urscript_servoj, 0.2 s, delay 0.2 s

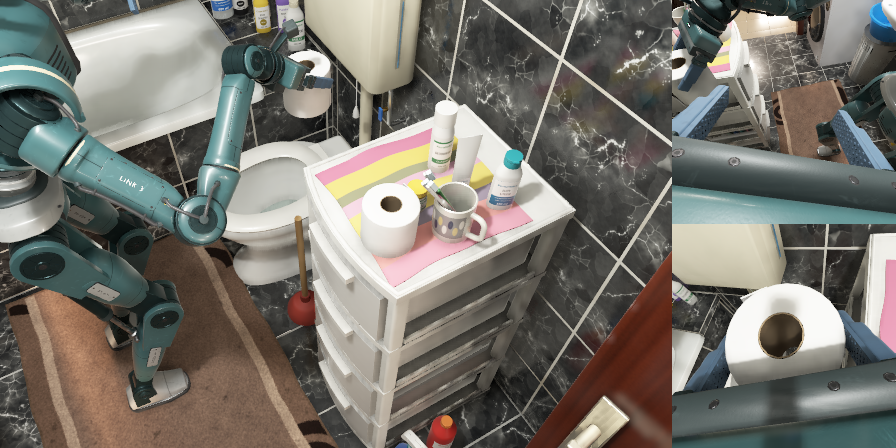R joints 44 36 -36 111 -143 71 26, 583 -150 1064, 75 30 -59, 36 -93 0, 100. L joints 51 40 -24 118 -67 84 -46, 366 77 1183, -12 -86 -49, -93 27 -25, 110. Torso joints 443. Camera 147 -1082 1844, 29 55 -78, 88 -48 -1
servoj([0.7706, 0.6300, -0.6348, 1.9400, -2.5017, 1.2367, 0.4504]) # right
rq_move(23) # right
servoj([0.8853, 0.6965, -0.4255, 2.0575, -1.1780, 1.4689, -0.8056]) # left
rq_move(0) # left
set_torso([0.443])

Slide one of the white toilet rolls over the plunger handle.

servoj([0.8298, 0.5422, -0.6988, 1.9538, -2.4424, 1.2525, 0.3812]) # right
rq_move(25) # right
